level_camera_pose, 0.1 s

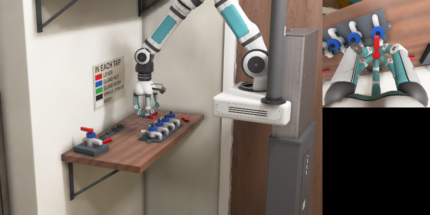R -72 558 2033, -1 100 1, -100 -1 2, 19, tips 0 -21 146, 22 -6 146, 10 12 146, -9 12 145, -14 -5 146. Base. Camera 666, 0 25 97, 100 0 0
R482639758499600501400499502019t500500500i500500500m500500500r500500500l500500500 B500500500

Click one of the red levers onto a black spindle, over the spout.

R488641753500600500401500484004t500507497i490501496m491490493r506493496l510504494
